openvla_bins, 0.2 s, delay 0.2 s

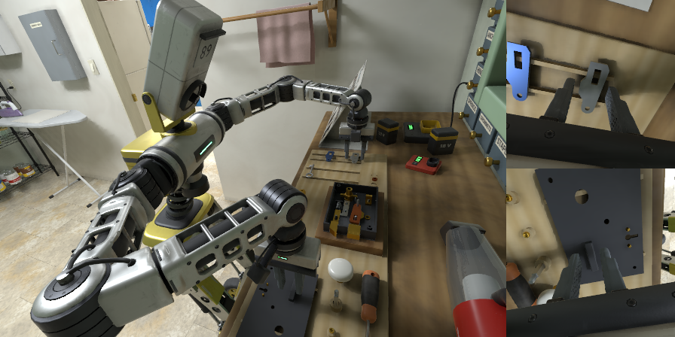R 74 230 517, 14 84 52, -91 -10 40, 26. L 374 -48 957, 13 84 52, 91 10 -39, 42. Base. Camera 539, -14 -84 -52

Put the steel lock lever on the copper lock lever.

128 128 128 128 128 128 60 128 128 128 128 128 128 5 128 128 128
